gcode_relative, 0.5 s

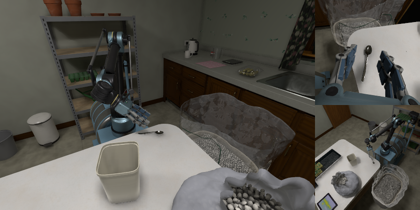R 667 22 967, 38 68 -63, 88 -48 1, 61. Camera 1275 -228 1425, -76 41 -50, 48 88 -1

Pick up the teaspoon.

G91 G1 X5.2 Y1.2 Z-23.3 A0.0 B0.1 C-0.5 S30.6
